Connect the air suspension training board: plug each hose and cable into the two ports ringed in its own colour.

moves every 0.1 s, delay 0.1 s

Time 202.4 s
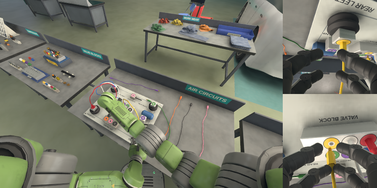C552 R463674350518592536416496554019t519483647i518518647m482512647r482495644e508612274 L497668291513560579401499517019t518518647i518482647m482482646r482518646e412633240

hold
R500500499499500502500
R499500499498500504500
hold
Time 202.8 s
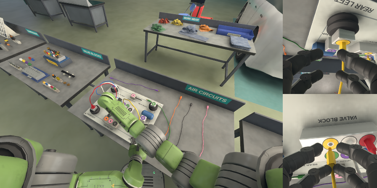C552 R463674350517592536416495554019t519483647i518518647m482512647r482495644e508612275 L497668292513561578401499517019t518518647i518482647m482482646r482518646e413633240

hold
L501500499
R500499499
hold
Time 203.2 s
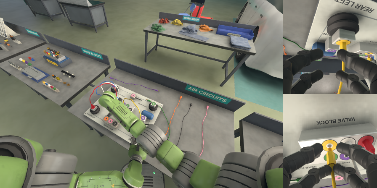C552 R462674350515593535416493554019t519483647i518518647m482512647r482495644e509612275 L497668292513561578401499517019t518518647i518482647m482482646r482518646e413633240

R501501500
R502503500
R502505499
R501505499
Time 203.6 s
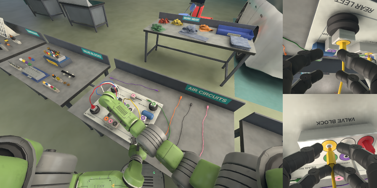C552 R462675350515593535416493554019t519483647i518518647m482512647r482495644e509612275 L497668292513561578401499517019t518518647i518482647m482482646r482518646e413633240

R500505499
R500505499
R501505499r500504499
Rr500505499
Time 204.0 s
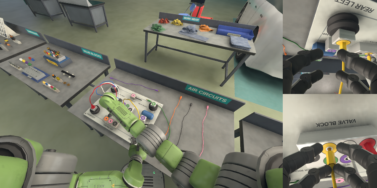C552 R462677350515593535416493554019t519483647i518518647m482512647r482495644e508613275 L497668292513561578401499517019t518518647i518482647m482482646r482518646e413633241

Rr500508498
Rr500510497
R501500499r500513496
Rr500514494
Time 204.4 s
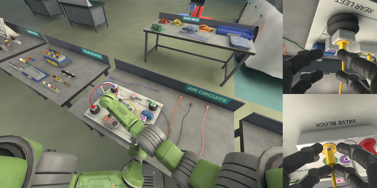C552 R462677351515592535416493554019t519483647i518518647m482512647r482495644e508613276 L497668292513561578401499517019t518518647i518482647m482482646r482518646e412633241

hold
hold
hold
hold
R503503498498499497500
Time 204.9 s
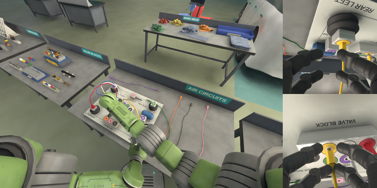C552 R462677350515593535416493554019t519483647i518518647m482513647r482496644e508613275 L497668292513561578401499517019t518518647i518482647m482482646r482518646e413633240

R504506498497499494500
R503508499497500495500
R503510499
R504515499r500502498
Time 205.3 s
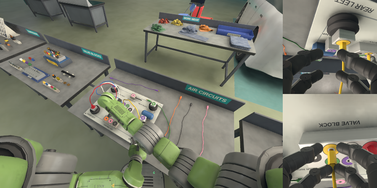C552 R462678350520592532416500554019t519483647i518518647m482513647r482496644e506611277 L497668292513561578401499517019t518518647i518482647m482482646r482518646e413633241

R506520498r500503497
R506523497r500504496
R507524497r500508497
R507521498r500512497
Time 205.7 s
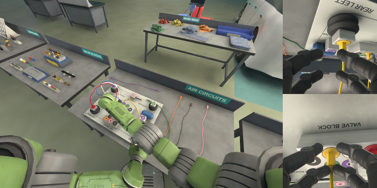C552 R462681352520592534416498553019t519483647i518518647m482511645r482493643e505612278 L497668292513560579401499517019t518518647i518482647m482482646r482518646e413634242

R508520498r500514498
hold
hold
hold
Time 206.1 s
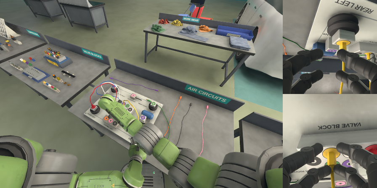C552 R462680352520592535416498554019t519483647i518518647m482513646r482495643e505613279 L497668292513560579401499517019t518518647i518482647m482482646r482518646e412634242

hold
hold
R506514500
R505507500
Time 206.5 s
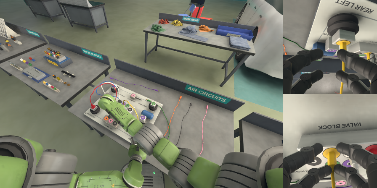C552 R462680351520591535416498554019t519483647i518518647m482513646r482495643e505613278 L497668292513560579401499517019t518518647i518482647m482482646r482518646e412634242

R503502500
R503498500r500502499
R503497500r500503497
Rr500504495
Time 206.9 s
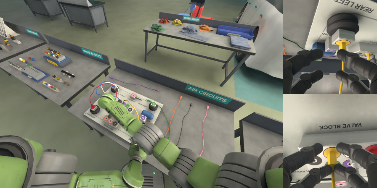C552 R463679350520592532415500553019t519483647i518518647m482513647r482496645e506612277 L497668292513561578401499517019t518518647i518482647m482482646r482518646e413633240

Rr500507494
Rr500510493
Rm500506500r500486504
R502500499500500500500m500507499r500483505 L501497498
R501499499499500501500m500508499r500481506 L501492498501499500500
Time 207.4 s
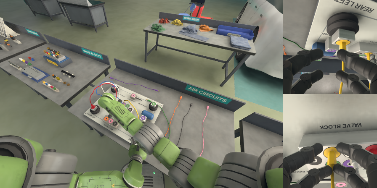C552 R463679350520593532415500553019t519483647i518518647m482513647r482495642e506611277 L498668292513561578401499517019t518518647i518482647m482482646r482518646e413633240

R498491497m500504500r500492502 L499481496502497500500e504503505
R494479494m500501500r500501500 L498471495502495500500e509505507
R486464492501502499500m500499500 L498465495503493500500e514505506
R479452492501504499500 L499464496503492500500
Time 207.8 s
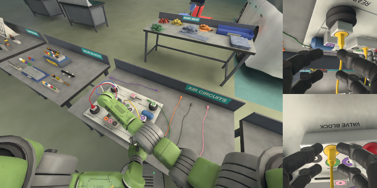C552 R461675349519593531415500553019t519483647i518518647m482519646r482479647e506610277 L496660290510559580401499513019t518518647i518482647m482482646r482518646e414634242

R479445495502504499500 L500470497503493500500
R485444498502501498500m500499500e485474503 L501478499502495500500
R498443500503497497500e495483499 L501488500501497500500
R509443500504493497500e505488494 L501494500e502499499
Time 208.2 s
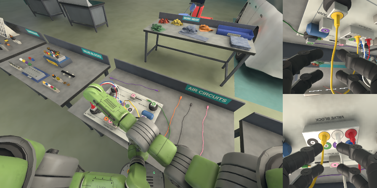C552 R454655347522592532417500556019t519483647i518518647m482518646r482482647e499599277 L496648290503556582400500504019t518518647i518482647m482482646r482518646e421635244

R517449498504492498500 Le502503500
R518455497504492498500
R515468498503494498500
R509480499502496498500
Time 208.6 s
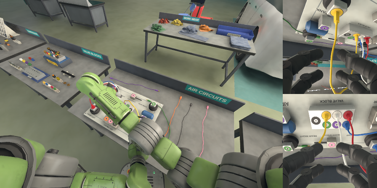C552 R458633347521589540412499547019t519483647i518518647m482518646r482482647e503596274 L496647290502556583400500503019t518518647i518482647m482482646r482518646e422636243

R505492500
R502496500
R502499499500500500500
hold
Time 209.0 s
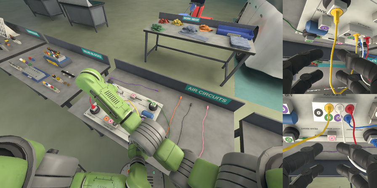C552 R460628347521588542410500544019t519483647i518518647m482518646r482482647e504595273 L496647290502556583400500503019t518518647i518482647m482482646r482518646e422636243

hold
hold
hold
R500498499 L501498499
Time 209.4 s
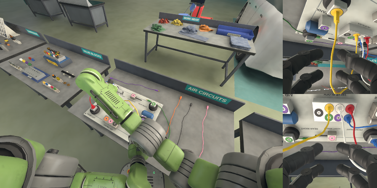C552 R461628347520588542410500544019t519483647i518518647m482518646r482482647e504595273 L496647290502556583400500503019t518518647i518482647m482482646r482518646e422636243

R500492499e500491500 L501492499e501491500
R501483499e500483500 L501484499e500482500
R502475499e500476500 L502476498e500475500
R502472498e500474501 L501472498e501475500
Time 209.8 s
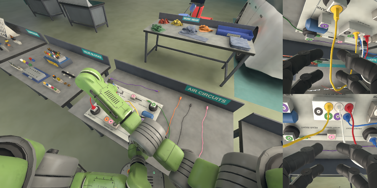C553 R460627347521588542410500544019t519483647i518518647m482518646r482482647e504595273 L496647290502556583400500503019t518518647i518482647m482482646r482518646e422636243

R501470498e499473501 L501471499e502476500
R501473499e499474501 L501473499e501476500
R501476499e500476501 L501476499e501476500
R501478499e500477500 L501478499e500477500
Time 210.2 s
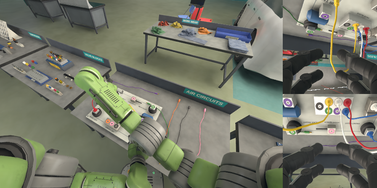C552 R460626347521588542410500544019t519483647i518518647m482518646r482482647e504594274 L496645290502556583400500503019t518518647i518482647m482482646r482518646e423636243

R501482499e500481500 L501483499e499478500
R501490499e500488500 L501490499e498484500
hold
hold
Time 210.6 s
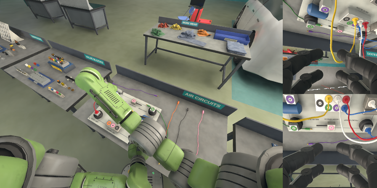C552 R460627347520588542410500544019t519483647i518518647m482518646r482482647e504595273 L496647290502556583400499503019t518518647i518482647m482482646r482518646e422636243

hold
hold
hold
B503498494
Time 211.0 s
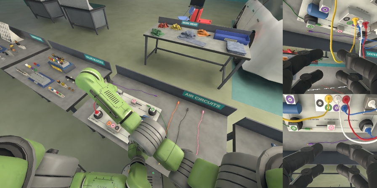C552 R460627347521588542410500544019t519483647i518518647m482518646r482482647e504595273 L496647290502556583400500503019t518518647i518482647m482482646r482518646e422636243

B511493481
B520486464
B529480449
R507502506 B535476438
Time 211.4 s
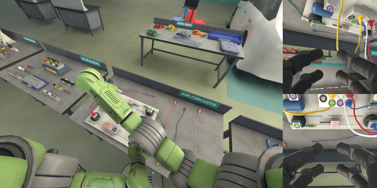C552 R461627348521588543410500544019t519483647i518518647m482518646r482482647e507595276 L497646291503556583400500503019t518518647i518482647m482482646r482518646e424636246

L505501505 B539472430
B539471429
B536473433
B532477441
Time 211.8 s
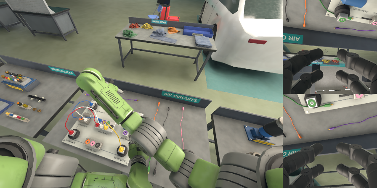C553 R461628347521588542410500544019t519483647i518518647m482518646r482482647e505595272 L496647289502556582400500503019t518518647i518482647m482482646r482518646e423636242

B525482452
B517488468
B508495485
hold
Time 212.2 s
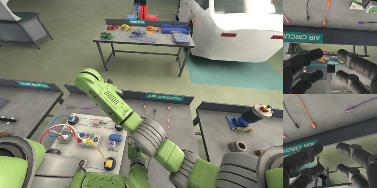C553 R460627346520588542410500544019t519483647i518518647m482518646r482482647e503595271 L495647289502556583400499503019t518518647i518482647m482482646r482518646e420635242

hold
hold
hold
hold
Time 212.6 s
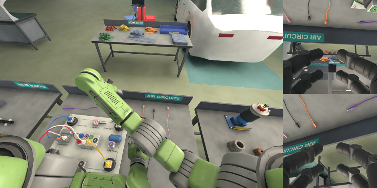C552 R461627347521588543410500544019t519483647i518518647m482518646r482482647e505595274 L496647290502556583400500503019t518518647i518482647m482482646r482518646e423636244

hold
hold
hold
hold
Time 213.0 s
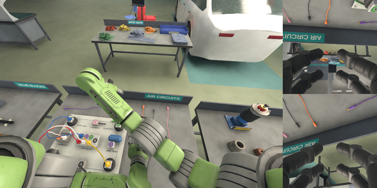C553 R461627347520588542410500544019t519483647i518518647m482518646r482482647e504595273 L496647290502556583400499503019t518518647i518482647m482482646r482518646e422636243

hold
R507501498498495501500 L501504494497500500500
R515503499495490502500 L503510490494499500500
R526505498491483503500 L504517483490498500500
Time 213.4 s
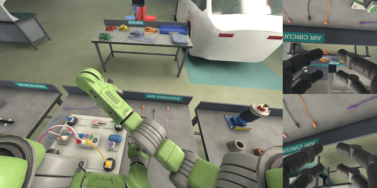C552 R461628347519589542409500542019t519483647i518518647m482518646r482482647e506595273 L496647289502557582400500503019t518518647i518482647m482482646r482518646e422636244

R533507497488477503500 L504522477486498500500
R536508497486473503500 L503525474484498501500
R535508498485472502500 L503525474483498500500
R534509499485472500500 L502525474483498500500
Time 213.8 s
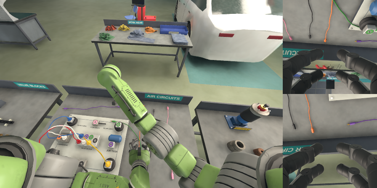C552 R472631346504595531401500512019t519483647i518518647m482518646r482482647e517600272 L496656281500571570400500500019t518518647i518482647m482482646r482518646e423635244

R533509500486473498500 L501525475482498500500
R532510501486473496500 L501525475482498499500
R532511502486473495500 L502524475482498499500
R532512502486472494500 L502524475482498499500
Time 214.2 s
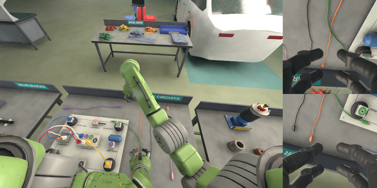C552 R486635345497599511404500472019t519483647i518518647m482518646r482482647e525599276 L497668270499586551400500497019t518518647i518482647m482482646r482518646e424633243

R531511502488473492500 L502523476482498499500
R530512503489473491500 L502523476482498499500
R528513503489472490500 L501523476482497499500
R527515504490472489500 L501522477481497498500
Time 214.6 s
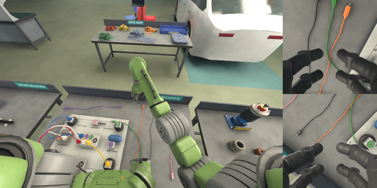C552 R499640346507599492423500437019t519483647i518518647m482518646r482482647e526595283 L497678259498596527400500494019t518518647i518482647m482482646r482518646e423633241

R525515504492473488500 L500520479481498498500
R524516504494473488500e495508505 L500518480481498498500
R523517504495472487500e496509501 L499515482481498498500
R523519504496472487500e496517497 L499510486485498498500e500501491
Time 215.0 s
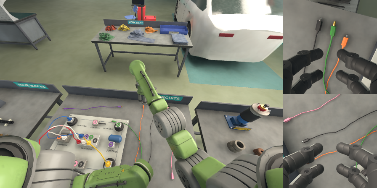C553 R511647348527595486454500411019t519483647i518518647m482518646r482482647e525597287 L497687249500600500400500491019t518518647i518482647m482482646r482518646e422634237

R521520504497472486500e498513497 L499505491490498499500e501502491
R520522505498473486500 L500502496495499499500
R518524506500472486500
R517527506502472486500 L501500499
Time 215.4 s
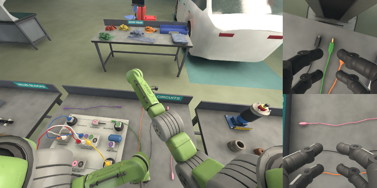C552 R520654351549587496492500400019t519483647i518518647m482518646r482482647e524602285 L497689245502599484401500488019t518518647i518482647m482482646r482518646e422634233

R515528506503472487500
R512531507504473488500
R509535509505474489500
R506539511506475489500
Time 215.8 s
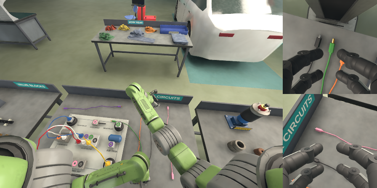C552 R526666355562576520531499405019t519483647i518518647m482518646r482482647e526620275 L497689245502599484401500488019t518518647i518482647m482482646r482518646e422634233

R504540512507475490500
R503542512508475491500
R502543511508476493500
R502545511508476494500
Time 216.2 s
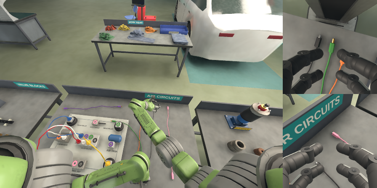C552 R529682361561564547562499421019t519483647i518518647m482518646r482482647e530631266 L497689245502599484401500488019t518518647i518482647m482482646r482518646e422634233

R502544511509477494500
R502544509509479495500
R502541508507482497500
R501532505505487499500
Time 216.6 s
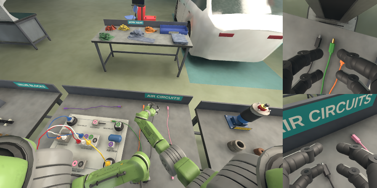C552 R529700367548552570583499444019t519483647i518518647m482518646r482482647e534639261 L497689245502599484401500488019t518518647i518482647m482482646r482518646e422634233

R500521502503492500500
R500510500
R500503499
hold
